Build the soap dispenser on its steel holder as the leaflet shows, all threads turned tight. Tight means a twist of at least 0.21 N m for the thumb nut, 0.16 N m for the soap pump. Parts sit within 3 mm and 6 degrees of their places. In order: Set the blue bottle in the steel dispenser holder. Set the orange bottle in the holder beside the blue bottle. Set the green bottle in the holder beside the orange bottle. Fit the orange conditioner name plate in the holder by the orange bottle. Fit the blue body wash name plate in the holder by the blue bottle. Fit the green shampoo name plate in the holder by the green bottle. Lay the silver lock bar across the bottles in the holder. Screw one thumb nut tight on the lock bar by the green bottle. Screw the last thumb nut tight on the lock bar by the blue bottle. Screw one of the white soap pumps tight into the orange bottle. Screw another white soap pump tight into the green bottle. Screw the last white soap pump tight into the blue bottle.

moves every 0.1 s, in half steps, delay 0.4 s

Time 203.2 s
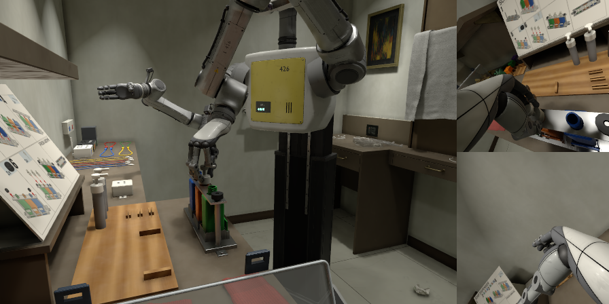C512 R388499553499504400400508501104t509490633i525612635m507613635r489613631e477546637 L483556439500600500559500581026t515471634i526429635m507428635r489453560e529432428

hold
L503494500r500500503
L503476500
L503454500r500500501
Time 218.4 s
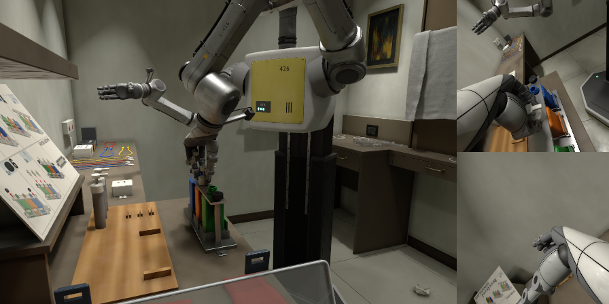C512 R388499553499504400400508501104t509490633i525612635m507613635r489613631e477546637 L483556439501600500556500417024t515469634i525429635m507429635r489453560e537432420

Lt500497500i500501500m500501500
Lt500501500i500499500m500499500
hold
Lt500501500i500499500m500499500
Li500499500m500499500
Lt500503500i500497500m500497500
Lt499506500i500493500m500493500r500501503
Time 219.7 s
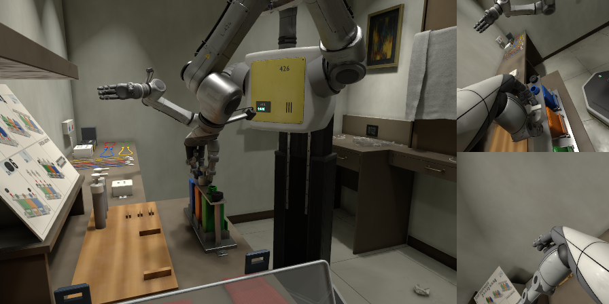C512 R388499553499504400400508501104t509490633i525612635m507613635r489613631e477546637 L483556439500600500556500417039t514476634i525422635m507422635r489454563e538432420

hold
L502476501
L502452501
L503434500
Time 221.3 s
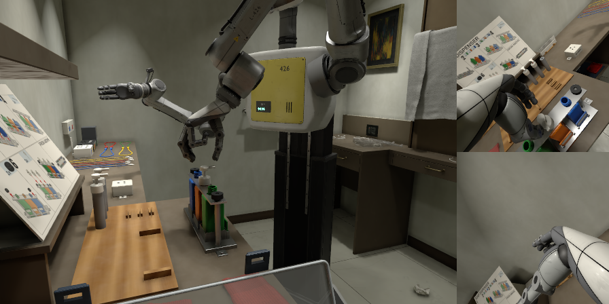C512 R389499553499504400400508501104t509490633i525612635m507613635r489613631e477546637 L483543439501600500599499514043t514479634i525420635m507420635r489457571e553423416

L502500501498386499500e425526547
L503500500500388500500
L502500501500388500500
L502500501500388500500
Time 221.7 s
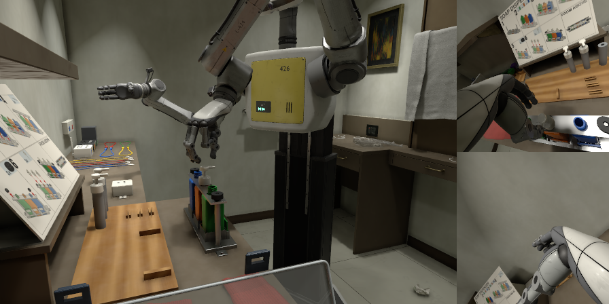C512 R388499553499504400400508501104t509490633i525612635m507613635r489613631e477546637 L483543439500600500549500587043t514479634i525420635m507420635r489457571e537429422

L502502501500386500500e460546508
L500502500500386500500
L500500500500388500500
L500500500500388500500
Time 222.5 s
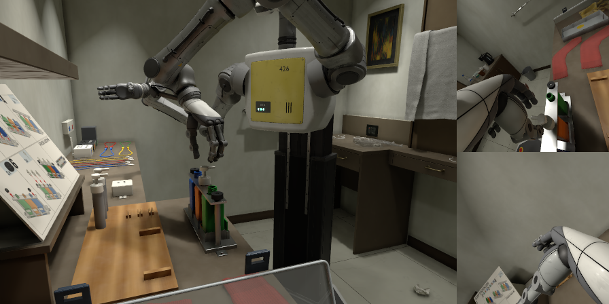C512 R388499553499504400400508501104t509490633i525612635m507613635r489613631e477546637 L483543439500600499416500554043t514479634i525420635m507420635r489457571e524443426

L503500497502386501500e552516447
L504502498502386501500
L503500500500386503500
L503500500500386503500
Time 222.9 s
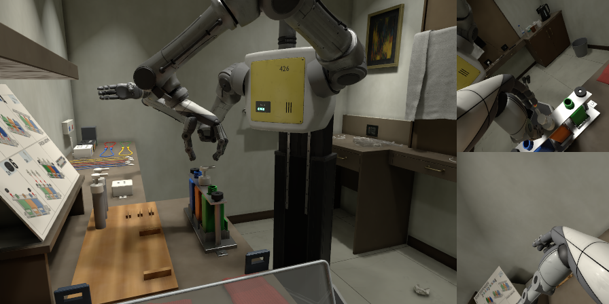C512 R388499553499504400400508501104t509490633i525612635m507613635r489613631e477546637 L483543439500600499405500468043t514479634i525420635m507420635r489457571e529451415

L501494498500392503500e581482458
L493474499502424501500
L480452502500458503500
L452444507500476503500
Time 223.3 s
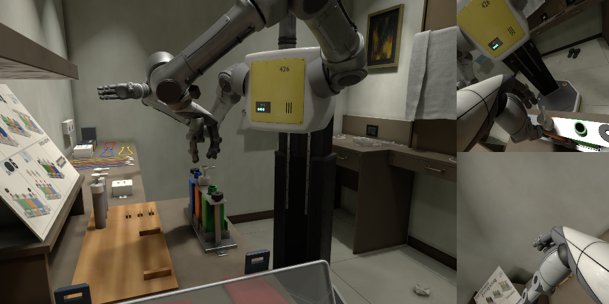C512 R388499553499504400400508501104t509490633i525612635m507613635r489613631e477546637 L483543439501600499450500414043t514479634i525420635m507420635r489457571e540451407

L427444512500478503500
L410456514502476501500
L402468515500474503500
L401480516499474502500
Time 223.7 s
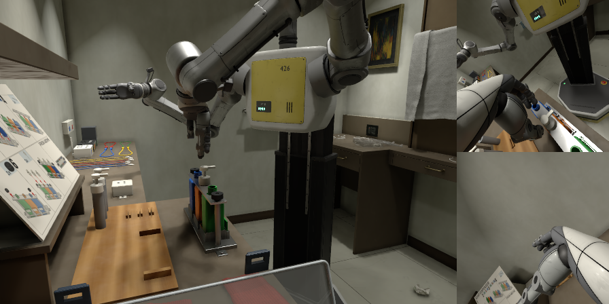C512 R389499552499504400400508501104t509490633i525612635m507613635r489613631e477546637 L482538439501600500503500400043t514479634i525420635m507420635r489457571e551446402

L401488516499474502500
L399498518499474502500e430524543
L398504516500472503500e429528548
L399510515499472504500
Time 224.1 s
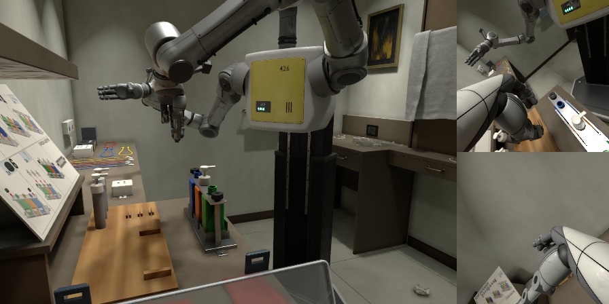C512 R388499552499504400400508501104t509490633i525612635m507613635r489613631e477546637 L461528442501600500522500403043t514479634i525420635m507420635r489457571e540445410

L399516515497474503500
L402524515497474503500
L403532516499474502500
L412546515499474502500e442590548
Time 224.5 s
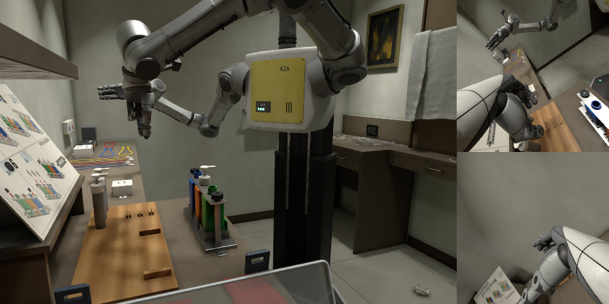C512 R388499553499504400400508501104t509490633i525612635m507613635r489613631e477546637 L440528446501600501541500409043t514479634i525420635m507420635r489457571e526450419

L422558513497474503500e449602543
L447562508497478503500e467592530
L473556504499484504500
L492534501499490504500
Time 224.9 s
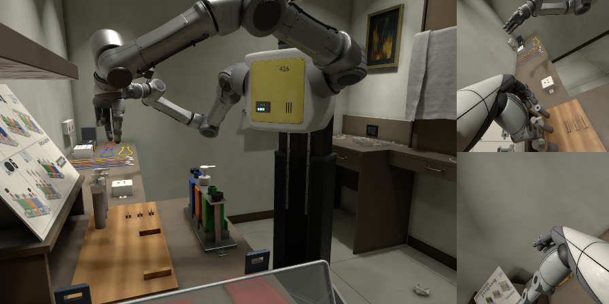C512 R388499553499504400400508501104t509490633i525612635m507613635r489613631e477546637 L421532448501600501555500416043t514479634i525420635m507420635r489457571e515459428

L500512500
hold
hold
L506518499
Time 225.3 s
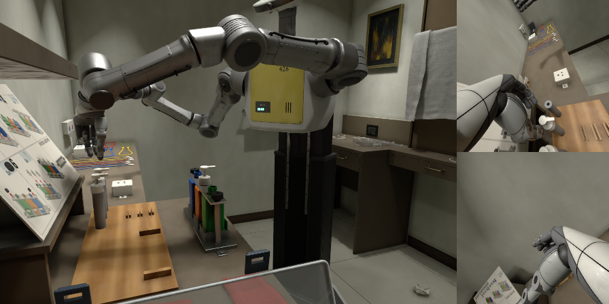C512 R388499552499504400400508501104t509490633i525612635m507613635r489613631e477546637 L409545450501600501568500426043t514479634i525420635m507420635r489457571e507476433

L506536499498498499500
L506550499
L504552498
L504546501
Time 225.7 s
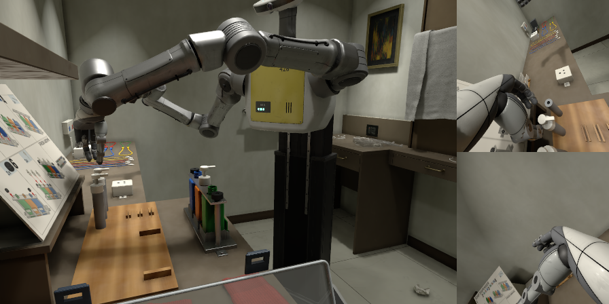C512 R389499553499504400400508501104t509490633i525612635m507613635r489613631e477546637 L408546450500600500568500427043t514479634i525420635m507420635r489457571e507476433

L504534501
L504516501
hold
L504498501
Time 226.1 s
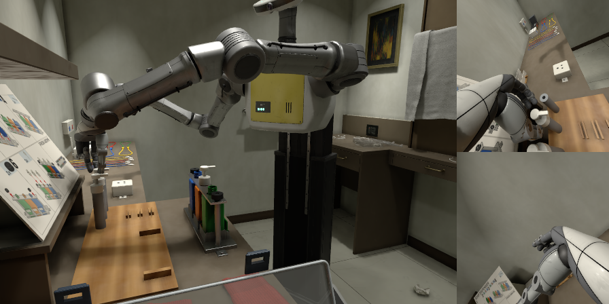C512 R388499553499504400400508501104t509490633i525612635m507613635r489613631e477546637 L409555450501600500569499428043t514479634i525420635m507420635r489457571e507483434

hold
Lt500498500i500501500m500502500
Lt501494500i500504500m500505500
Lt501491500i500507500m500508500
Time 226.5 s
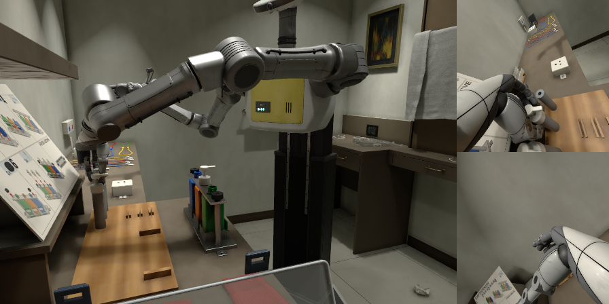C512 R388499553499504400400508501104t509490633i525612635m507613635r489613631e477546637 L408560450500600499569499428043t514479634i525420635m507420635r489457571e507487434

Lt502490500i500510500m500510500
Lt501496500i500509500m500505500
Lt500501500i500504500
Lt500495499i500499500m500502499
Lt501486496i499502499m500506498r500499498
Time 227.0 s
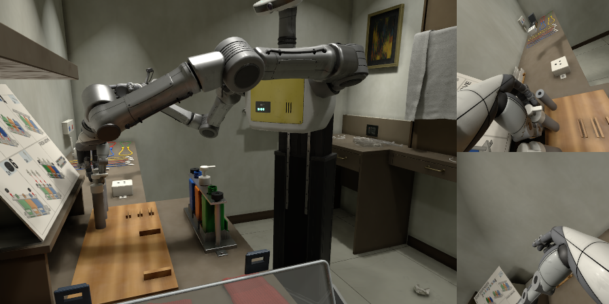C512 R388499553499504400400508501104t509490633i525612635m507613635r489613631e477546637 L408560450500600499569499427030t515472634i525425635m507426635r489457571e506487434

Lt502479494i499506498m499509497r500500497
Lt502480494i499509497m499510496r500500497
Lt502481494i499510497m499511496r500500497
Lt501481494r500500497
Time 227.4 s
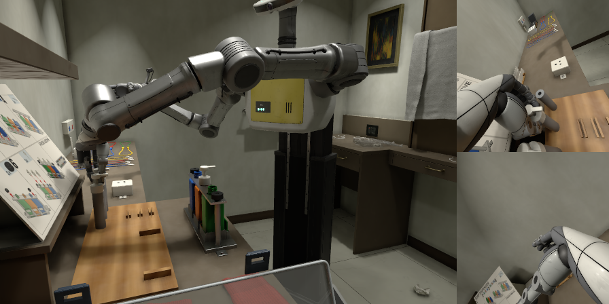C512 R388499553499504400400508501104t509490633i525612635m507613635r489613631e477546637 L408560450500600499569499427026t515472635i526429635m507429635r489457571e506487434

Lt501481494r500500497
Lt501481494r500500497
Lt501481494r500499497
Lt501481494r500499497
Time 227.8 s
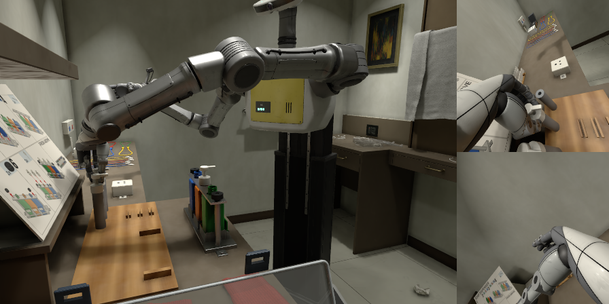C512 R388499553499504400400508501104t509490633i525612635m507613635r489613631e477546637 L408560450500600499569499427023t515468634i526429635m506430635r489456567e506487434

Lt501481494
Lt501481494r500499498
L507496501t501481494
Lt501481494r499498499
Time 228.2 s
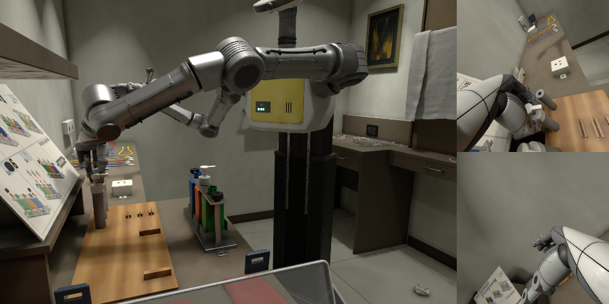C512 R388499553499504400400508501104t509490633i525612635m507613635r489613631e477546637 L408560450500600499569499427023t515468634i526429635m506430635r489456563e506487434

Lt501481494
Lt501481494
L504498501t501481494
L504486501t501481494
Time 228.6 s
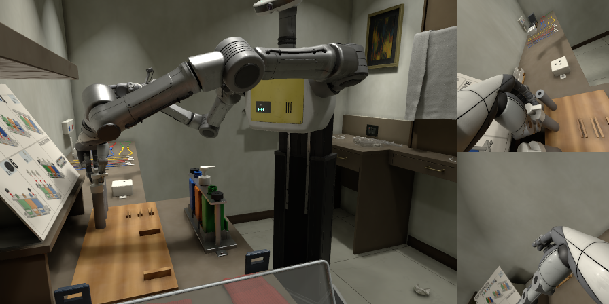C512 R388499553499504400400508501104t509490633i525612635m507613635r489613631e477546637 L409560450500600499569499428023t515468634i526429635m506430635r489454561e507486434

L504466501t501481494
L504436501t501481494
L506412499t500481494
L506396499t500481494
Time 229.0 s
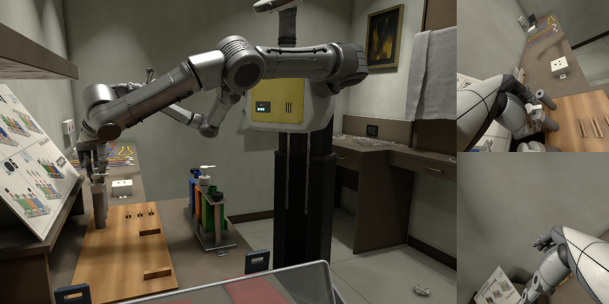C512 R388499553499504400400508501104t509490633i525612635m507613635r489613631e477546637 L409560450500600499569499428023t515468634i526429635m506430635r488453560e507486434

L506392499t500482494
L518396497t500482494
L541406488t500482494
L567418475t500481495e555410460
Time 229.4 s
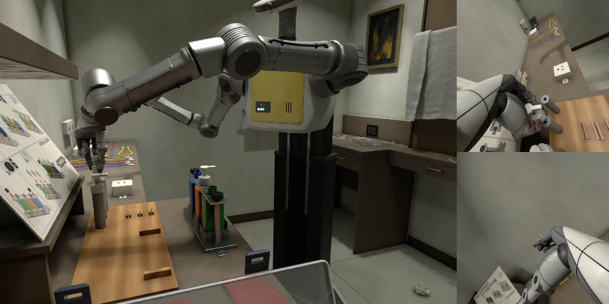C512 R388499553499504400400508501104t509490633i525612635m507613635r489613631e477546637 L409549450500600499569499427023t515468634i526429635m506430635r488453560e508478433

L585434470t500482495e567414451
L596450466t500482495e576428446
L602462465t500481494e583442444
L604472462t500481494e586452447
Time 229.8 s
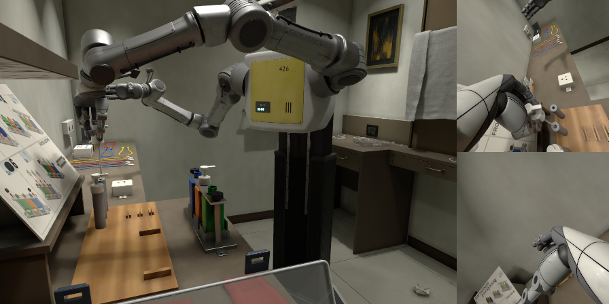C512 R388499553499504400400508501104t509490633i525612635m507613635r489613631e477546637 L412528449500600499569499428023t515469634i526429635m506430635r488453560e512462430

L604478462t500481494e587458452
L607484462501500498500t500481494e588466456
L607488462t500481494e590472461
L607496462t500481494
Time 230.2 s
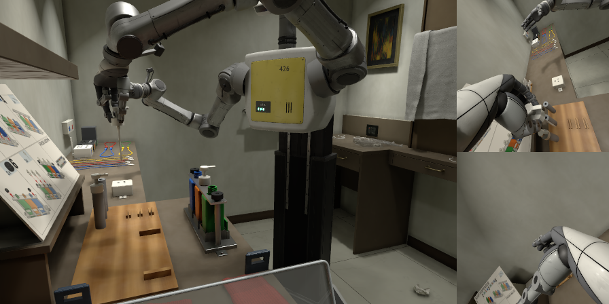C512 R389499553499504400400508501104t509490633i525612635m507613635r489613631e477546637 L430517443500600499569500428023t515469634i526429635m506430635r488453560e529445419

L607500462t500481494m501509496
L609508460501500498500t500481494
L607514462t499481494
L603526464t499481495
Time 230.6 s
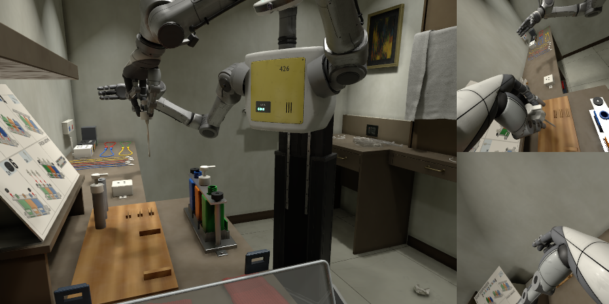C512 R389499553499504400400508501104t509490633i525612635m507613635r489613631e477546637 L451513435499600499569500428023t515469634i526429635m506430635r488453560e549436409

L598540464t499481495
L578550472t499481495
L552556481t500481494
L526544491t500481494m499509497
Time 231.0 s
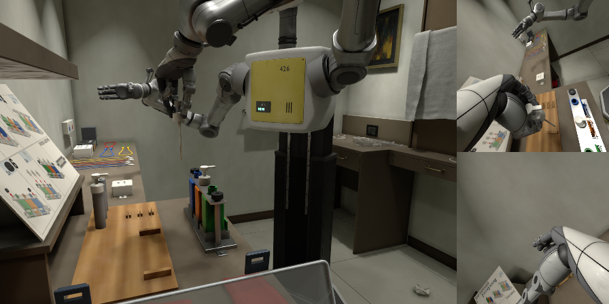C512 R389499552499504400400508501104t509490633i525612635m507613635r489613631e477546637 L475515427499600500569500428023t515469634i526429635m508430635r488453560e574435401

L511524496t500481494
Lt500481494
Lt500481494m499510496
Lt500482494
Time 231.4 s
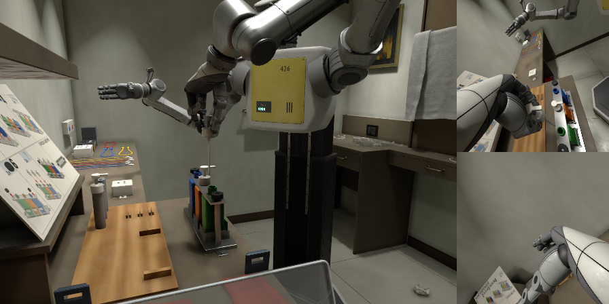C512 R389499552499504400400508501104t509490633i525612635m507613635r489613631e477546637 L488524422499600500569500428023t515469634i526429635m508430635r488453560e582439397

L503504500500498500500t500482494
L501518498500494500500t500482494
L501536498500492500500t500481494
L504552498t499481494
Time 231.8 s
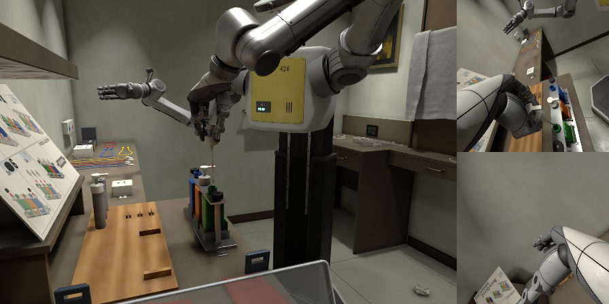C512 R388499553499504400400508501104t509490633i525612635m507613635r489613631e477546637 L489527421500600500569500428023t515469634i526429635m507430635r488453560e582440397

L504564498t499482494
L503572500t499482494i498510497
L504570501t499482494
L504556501t499481495
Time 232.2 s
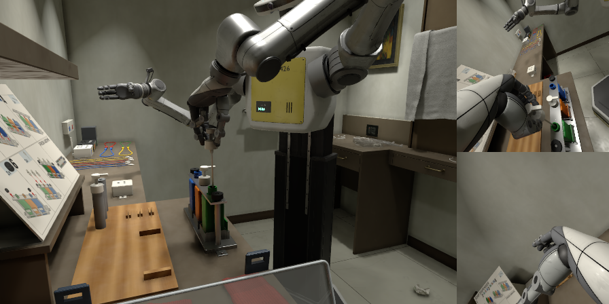C512 R388499553499504400400508501104t509490633i525612635m507613635r489613631e477546637 L489531421500600500572500430023t515469634i526429635m507430635r488453560e581442396

L504536501t499481495m500509497
Lt499481495
L503502500t499481494
Lt499481494
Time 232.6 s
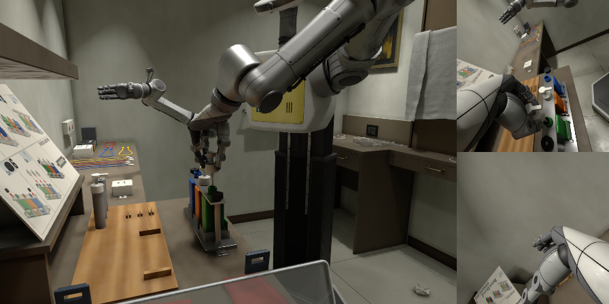C512 R388499552499504400400508501104t509490633i525612635m507613635r489613631e477546637 L489545421500600500572500431023t515469634i525429635m507430635r488453560e578451393

Lt499481494
Lt499481494
Lt499481494
L502498501t499481494
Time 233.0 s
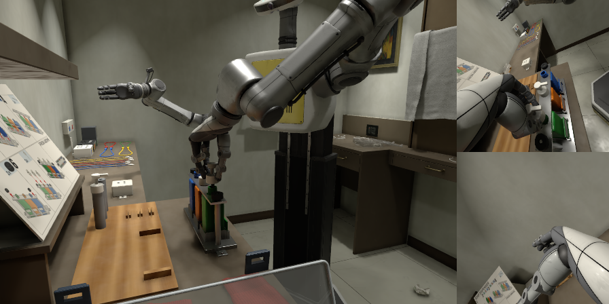C512 R388499553499504400400508501104t509490633i525612635m507613635r489613631e477546637 L489550421500600500572500431023t515469634i525429635m507430635r488453560e577454392

Lt499481494
Lt499481494
Lt499481494
Lt499481494
L503500500t499481494
L501508498500498500500t499481494
L501514498t499481494
L503518500t499481494
L504516501t499481494
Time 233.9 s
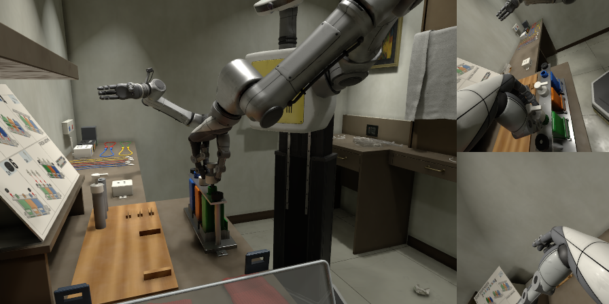C512 R388499553499504400400508501104t509490633i525612635m507613635r489613631e477546637 L489550421500600500572500431023t515469634i525429635m507430635r488453560e577454392

L503510500t499481494
Lt498481494
Lt498481494
Lt498481494
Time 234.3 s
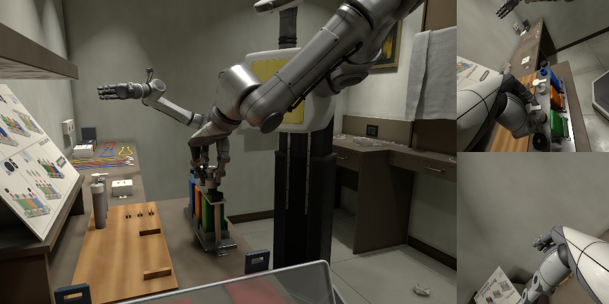C512 R388499553499504400400508501104t509490633i525612635m507613635r489613631e477546637 L489553421500600500573500431023t515469634i525429635m507430635r488453560e576456391

Lt499478493i499511497m500511496
L503502500t500471489i498514496m500514494
L503504500t500470489i498515496
L503504503t500470489i498515495m499515494
L503504503500506500500t500471489
L502502501500544500500t500472490i498514496m499514495
